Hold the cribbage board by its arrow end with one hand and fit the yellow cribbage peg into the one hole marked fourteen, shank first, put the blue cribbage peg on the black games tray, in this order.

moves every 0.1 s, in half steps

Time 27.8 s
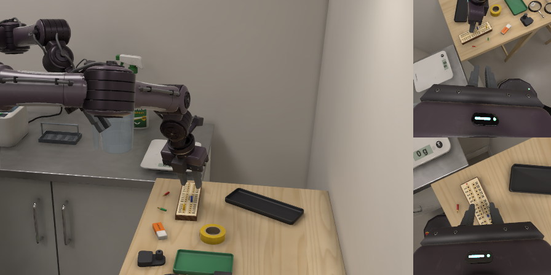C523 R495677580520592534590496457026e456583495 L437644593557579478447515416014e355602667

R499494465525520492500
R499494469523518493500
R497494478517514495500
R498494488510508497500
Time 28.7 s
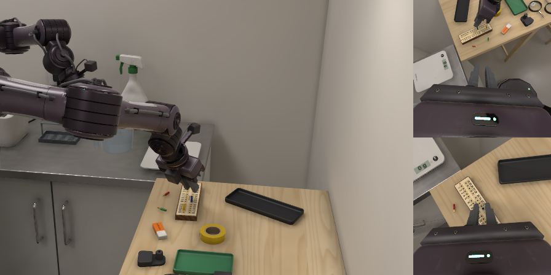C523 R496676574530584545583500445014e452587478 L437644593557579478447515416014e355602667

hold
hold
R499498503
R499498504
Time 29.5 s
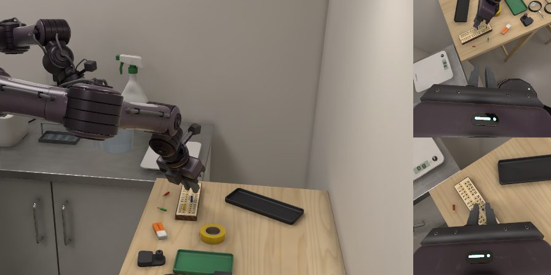C523 R496677575529584545583500445014e452587479 L437644593557579478447515416014e355602667

R499516503502500499500
R499516503
R498518501
R498518501
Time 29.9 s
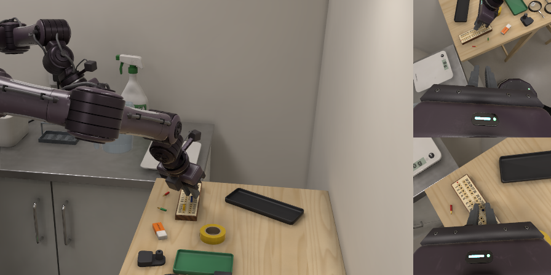C523 R496681575529584545583501445014e452589480 L437644593557579478447515416014e355602667

R498514501
R497510499
hold
hold
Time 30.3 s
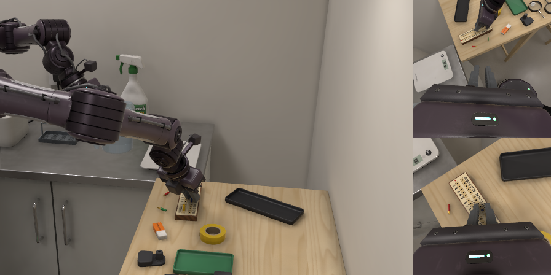C523 R496684575530584545583501445014e452590480 L437644593557579478447515416014e355602667

R496498501499500498486
hold
hold
R498498501
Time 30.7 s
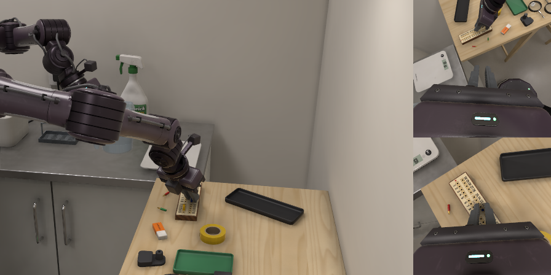C523 R496684575530584545583500445006e453590480 L437644593557579478447515416014e355602667

hold
hold
hold
hold
R498488501
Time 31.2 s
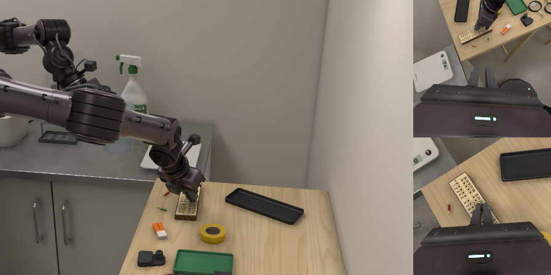C523 R496684575530584545583500445005e453590480 L437644593557579478447515416014e355602667

R497476499
R497466499497500499500
R500464500495498497500
R513464500491492492500
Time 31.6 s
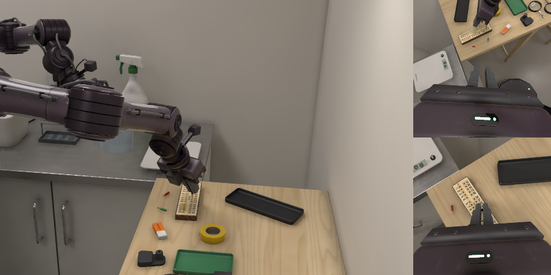C523 R497677575531584544584497446005e452587479 L437644593557579478447515416014e355602667

R525470500486488488500
R542480501480486483500
R553492502476484478500e514482550
R557496501476482478500e516484556
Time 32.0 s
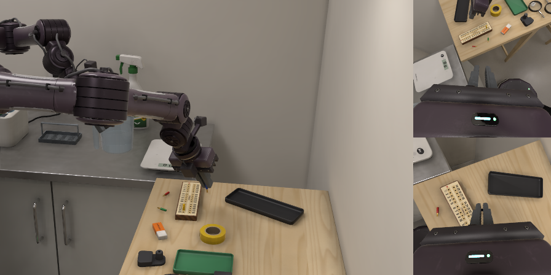C523 R506674575537586536588480456005e454584486 L437644593557579478447515416014e355602667

R559496500474480479500
R557496501474482479500
R557496501476482476500 L496500499
R557494501476482476500
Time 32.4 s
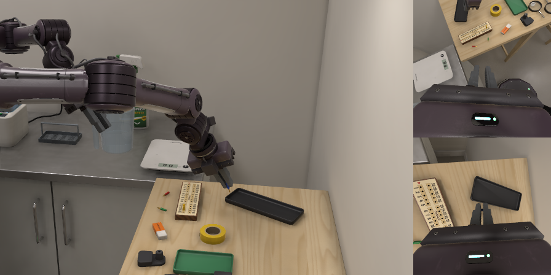C523 R521674575548584524587457478005e456581497 L437644593557579478447515416014e355602667

R557496501476482478500
R557502501476482478500
R553510502476480478500e500520548
R547516502476480478500e502530546
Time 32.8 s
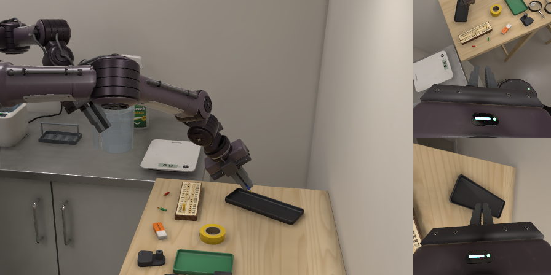C523 R533675576557580518582442497005e457583507 L437644593557579478447515416014e355602667

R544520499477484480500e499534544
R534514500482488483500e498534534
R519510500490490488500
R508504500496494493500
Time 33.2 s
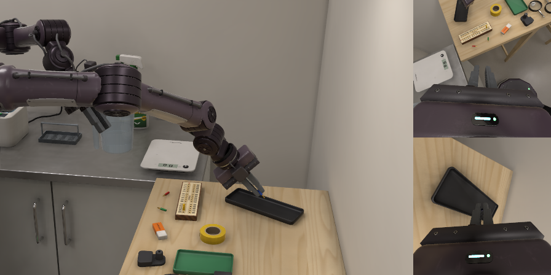C523 R541679576565574514573433515005e457588513 L437644593557579478447515416014e355602667

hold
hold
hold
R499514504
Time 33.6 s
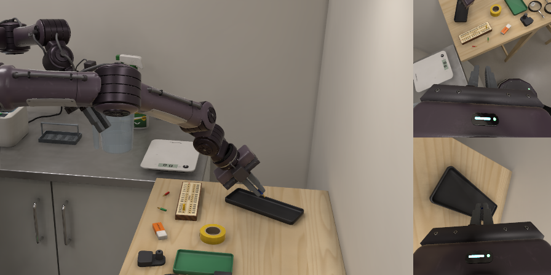C523 R541679576566574514572433515005e457588513 L437644593557579478447515416014e355602667

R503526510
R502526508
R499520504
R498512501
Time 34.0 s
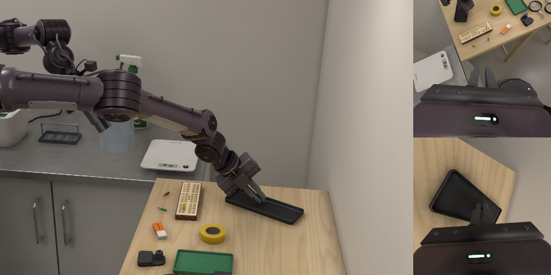C523 R543684578566574514572433515005e456593517 L437644593557579478447515416014e355602667

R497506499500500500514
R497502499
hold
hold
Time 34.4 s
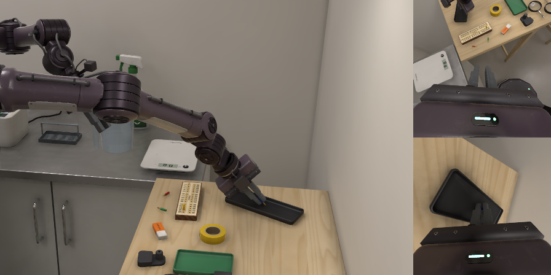C523 R543686578566574514573433515008e456594517 L437644593557579478447515416014e355602667

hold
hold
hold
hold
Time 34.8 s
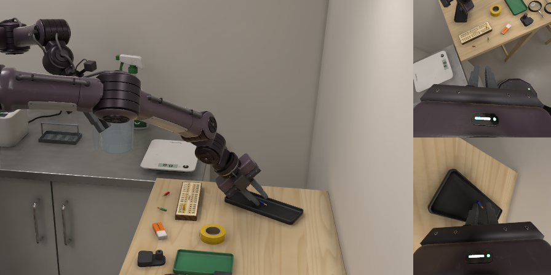C523 R543685578566574514572433515018e456594517 L437644593557579478447515416014e355602667

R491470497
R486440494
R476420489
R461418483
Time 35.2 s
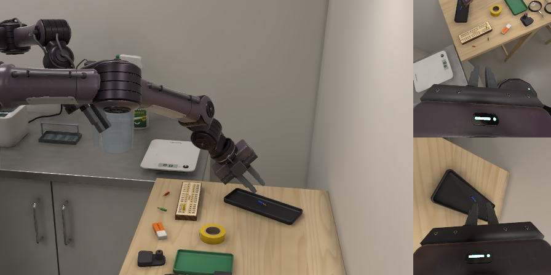C523 R539673576566574514572433515019e457586511 L437644593557579478447515416014e355602667

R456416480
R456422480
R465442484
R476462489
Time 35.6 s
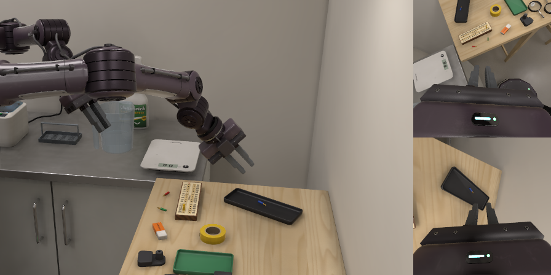C523 R531659573566574514572433515019e456576500 L437644593557579478447515416014e355602667

R488482495
R496492499
hold
hold
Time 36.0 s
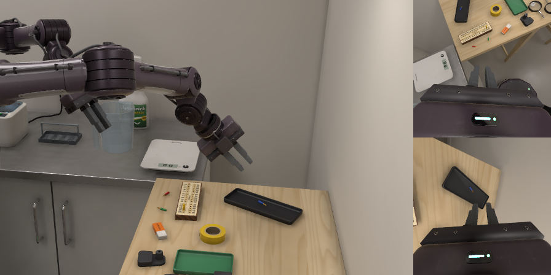C523 R530657572566574514573433515019e456575499 L437644593557579478447515416014e355602667

hold
hold
hold
hold
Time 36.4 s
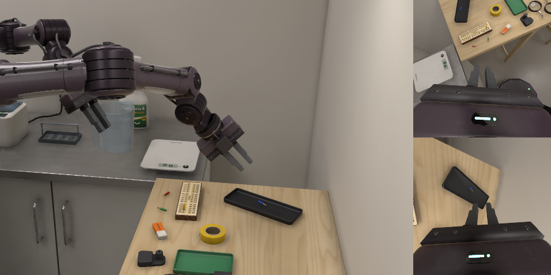C523 R530657572566574514573433515019e456575499 L437644593557579478447515416014e355602667

hold
hold
hold
hold
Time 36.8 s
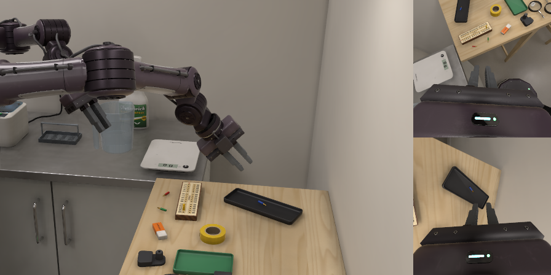C523 R530657572566574514573433515019e456575499 L437644593557579478447515416014e355602667

done
